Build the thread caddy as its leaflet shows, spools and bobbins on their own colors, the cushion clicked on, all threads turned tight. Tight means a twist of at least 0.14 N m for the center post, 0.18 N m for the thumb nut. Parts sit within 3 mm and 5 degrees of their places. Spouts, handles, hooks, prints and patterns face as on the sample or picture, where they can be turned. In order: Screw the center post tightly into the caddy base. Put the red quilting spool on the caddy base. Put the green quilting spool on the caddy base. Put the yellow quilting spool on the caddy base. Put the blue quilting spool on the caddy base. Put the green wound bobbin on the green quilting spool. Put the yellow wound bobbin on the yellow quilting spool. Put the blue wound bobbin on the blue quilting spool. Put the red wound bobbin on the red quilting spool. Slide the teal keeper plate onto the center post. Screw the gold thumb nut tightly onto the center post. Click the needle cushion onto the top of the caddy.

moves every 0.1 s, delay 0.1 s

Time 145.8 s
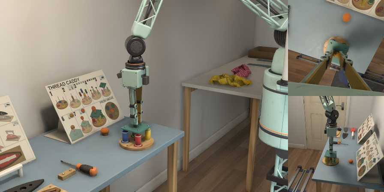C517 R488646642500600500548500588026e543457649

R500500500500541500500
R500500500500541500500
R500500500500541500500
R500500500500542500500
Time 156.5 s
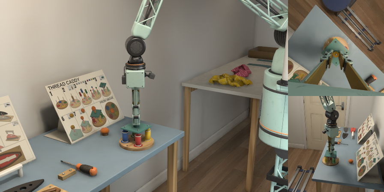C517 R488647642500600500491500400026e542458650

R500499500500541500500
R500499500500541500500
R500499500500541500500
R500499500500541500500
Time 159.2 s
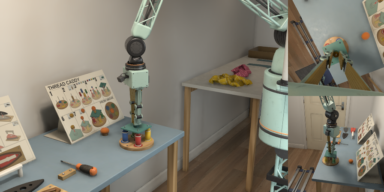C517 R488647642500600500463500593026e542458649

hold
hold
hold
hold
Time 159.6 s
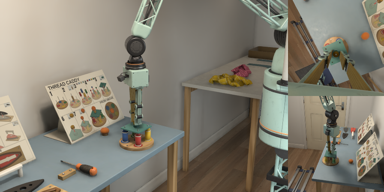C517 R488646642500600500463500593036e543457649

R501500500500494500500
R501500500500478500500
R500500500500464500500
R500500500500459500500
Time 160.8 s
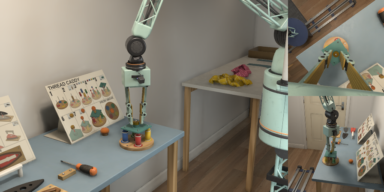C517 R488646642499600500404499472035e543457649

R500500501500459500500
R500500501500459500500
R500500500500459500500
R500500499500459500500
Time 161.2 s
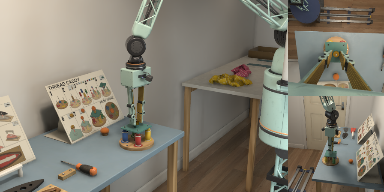C517 R488646642500600500438499421035e543457650

R500500500501459500500
R500500500501458500500
R500500500500458500500
R500500500500459500500
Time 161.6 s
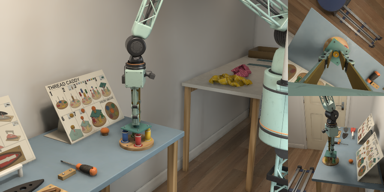C517 R488646642500600500497500400035e543457649

R500500500500459500500
R500500500500459500500
R500500500500459500500
R500500500500459500500
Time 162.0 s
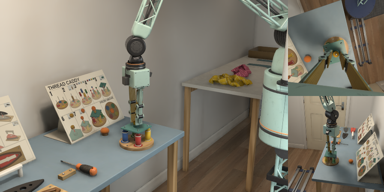C517 R488646642500600500555500417035e543457650

R500500500500459500500
R500500500500459500500
R500500500500459500500
R500500500500458500500
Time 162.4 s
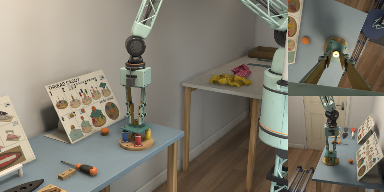C517 R488646642500600500594500465035e543457650

R500500500500459500500
R500500500500459500500
R500500500500459500500
R500500500500459500500
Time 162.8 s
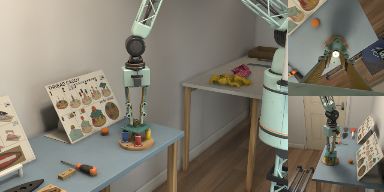C517 R488646642500600500597500526035e543457650

R500501500500459500500
R500500500500459501500
R500500500500458501500
R500500500500462500500
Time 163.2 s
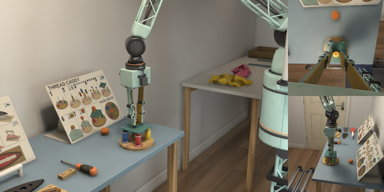C517 R488646642500600500563500578035e543457650

R500500500500478500500
hold
R500500500500500500500
R500500500500500500481
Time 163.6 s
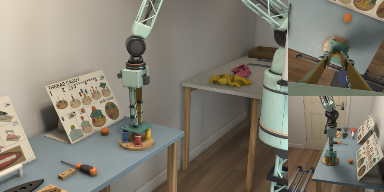C517 R488646642500600500539500592035e543457650

hold
hold
hold
hold
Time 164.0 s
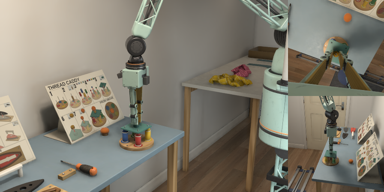C517 R488646642500600500539500592026e543457650

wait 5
R499501500
R499502500
hold
hold
R500502500500518500500
R500502500500535500500
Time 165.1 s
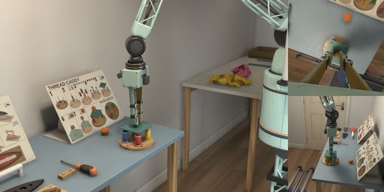C517 R488646642500600500542500591026e543457650

R500502501500542500500
R499502501500542500500
R500502500500542500500
R500502500500542500500
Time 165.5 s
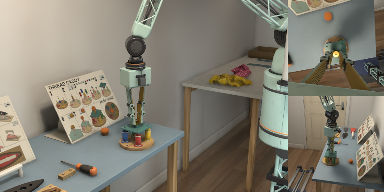C517 R488646642500600500587500550026e543457650

R500502501500542500500
R500502501500542500500
R500502501500542500500
R500502501500542500500
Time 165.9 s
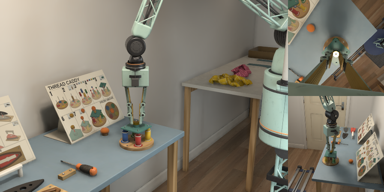C517 R488646642500600500600500490026e543457650

R500502501500542500500
R500502501500543500500
R500502501500543500500
R500502501500542500500
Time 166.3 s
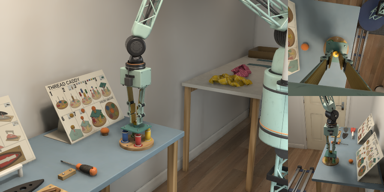C517 R488646642500600500574500433026e543457650

R500502500500542500500
R500502500500542499500
R500502500500542500500
R501502501500542500500
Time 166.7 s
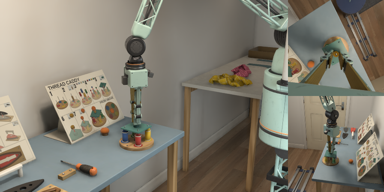C517 R488646642500600500522500402026e542457649

R501502501500542500500
R500502500500542500500
R500502500500542500500
R500502500499542500500
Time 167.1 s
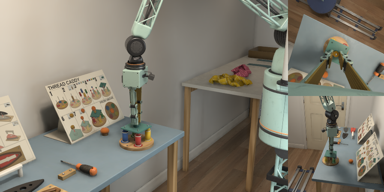C517 R488646642500600501453500412026e543457649

R500502500499542500500
R500502500500542500500
R500502500500542500500
R500502500500542500500
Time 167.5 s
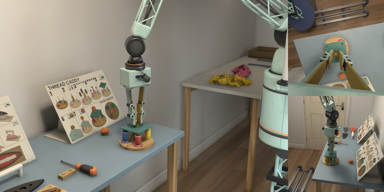C517 R488646642500600500414500449026e542458649

R500502500500542500500
R500502500500542500500
R500502500500542500500
R500502500500542500500
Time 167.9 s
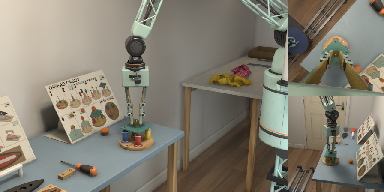C517 R488646642500600500400500509026e542458649

R500502500500542500500
R500502500500543500500
R500502500500542500500
R500503500500542501500
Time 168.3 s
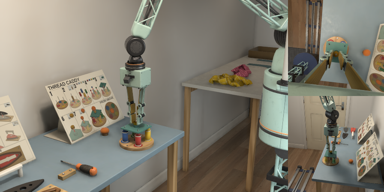C517 R488646642500600500430500572026e542458649

R500503500500541501500
R500503500500528500500
R499502500500512500500
hold
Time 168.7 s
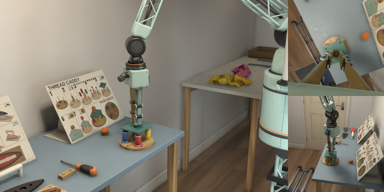C517 R488646642500600500463500593026e542457649

hold
R500500500
hold
hold
hold
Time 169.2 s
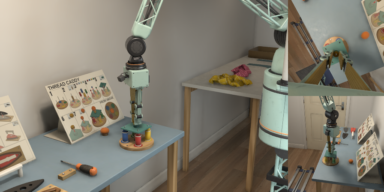C517 R488646642500600500464500593026e543457649

R500500500500500500510
R500500500500500500509
hold
hold
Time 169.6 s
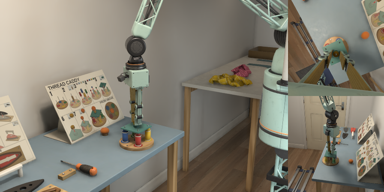C517 R488646642500600500464500593036e543457649

hold
R500501500500490500500
R500502500500475500500
R499502500500465500500
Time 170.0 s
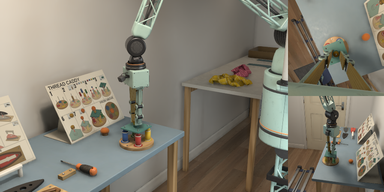C517 R488647642500600500455500589035e542457649

R500501500500461500500
R500500500500460500500
R500500500500460500500
R500500500500460500500
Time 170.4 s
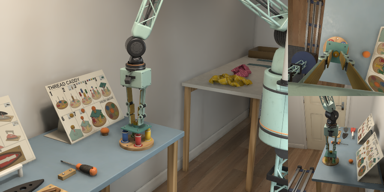C517 R488647642500600500413500549035e542458649

R500500500500459500500
R500500500500459500500
R500500500500460500500
R500500500500460500500
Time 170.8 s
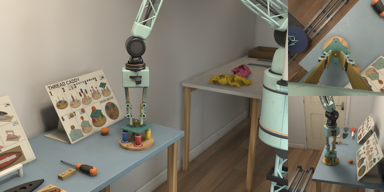C517 R488647642500600500402500483035e542458650

R500500500500459500500
R500500500500459500500
R500500500500460500500
R500500500500460500500
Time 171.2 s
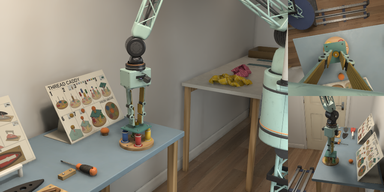C517 R488647642500600500425500434035e542458650

R500500500500460500500
R500500500500460500500
R500500500500460500500
R500500500501459500500
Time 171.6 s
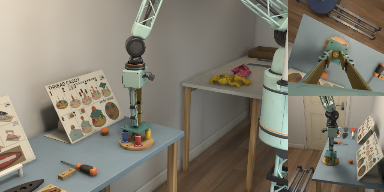C517 R488647642500600499475499403035e542458650

R500500500501459500500
R500500500500460500500
R500500501500460500500
R500500501500460500500
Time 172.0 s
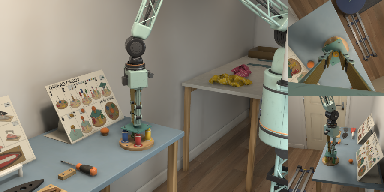C517 R488647642500600500536500407035e542458649

R500500499500460500500
R500500500500460500500
R500500500500459500500
R500500500500460500500
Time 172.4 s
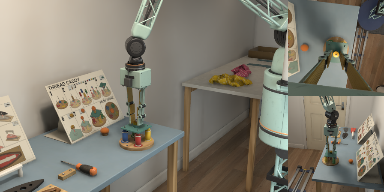C517 R488647642500600500583500444035e542458649

R500500500500460500500
R500500500500460500500
R500500500500460500500
R500500500500460500500
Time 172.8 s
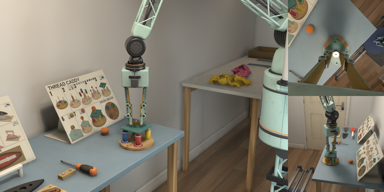C517 R488647642500600500600500502035e542458649

R500500500500470500500
R500500500500486500500
hold
R500500500500501500481
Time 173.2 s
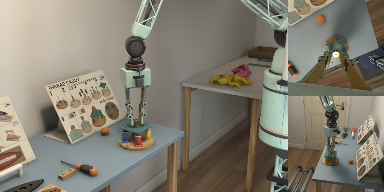C517 R488647642500600500593500537035e542458649

hold
hold
hold
hold
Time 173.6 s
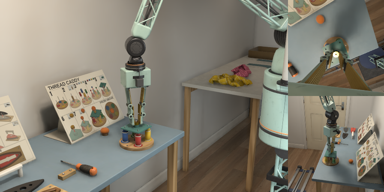C517 R488647642500600500593500536026e542458649

hold
R500500500500517500500
R500500500500533500500
R500500500500540500500
R500500500500540500500
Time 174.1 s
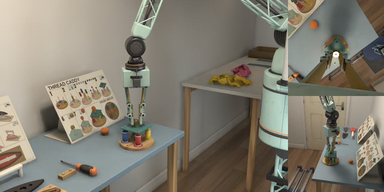C517 R488647642500600500600500505026e542458649

R500500500500540500500
R500500500500540500500
R500500500500540500500
R500500500500540500500
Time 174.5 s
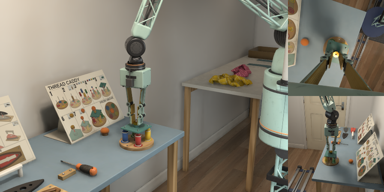C517 R488647642500600500585500447026e542458649

R500500500500540500500
R500500500500540500500
R500500500500540500500
R500500500500540500500
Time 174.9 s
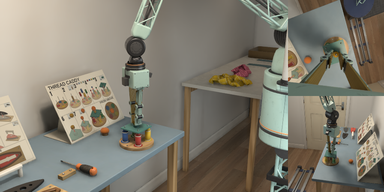C517 R488647642500600500539500408026e542458650

R500500500500540500500
R500500500500540500500
R500500500500540500500
R500500500500540500500
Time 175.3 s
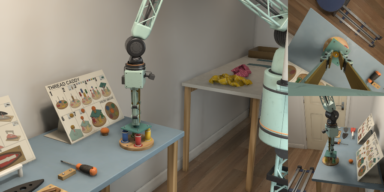C517 R488647642500600500480500402026e542458650

R500500500500540500500
R500500500500540500500
R500500500500540500500
R500500500500540500500
